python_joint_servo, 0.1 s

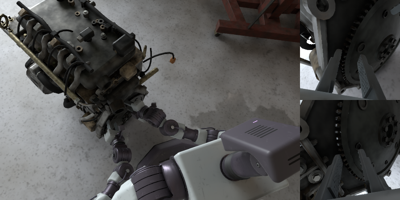R joints 13 -3 -57 93 22 -53 -78, 497 162 312, 67 42 -61, -58 -22 -79, 34. L joints -12 42 -47 111 42 -28 -12, 443 265 272, 89 1 -46, -29 -76 -58, 34. Torso joints 252. Camera 78 272 1416, 34 -20 -92, -32 -94 8
right.servo_j([0.225, -0.051, -0.993, 1.626, 0.378, -0.920, -1.356])
right.gripper.move(0.034)
left.servo_j([-0.202, 0.738, -0.819, 1.941, 0.727, -0.497, -0.202])
left.gripper.move(0.034)
torso.move(0.252)

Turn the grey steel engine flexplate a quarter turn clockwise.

right.servo_j([0.264, -0.083, -1.074, 1.548, 0.492, -0.902, -1.417])
left.servo_j([-0.195, 0.742, -0.814, 1.863, 0.687, -0.404, -0.088])
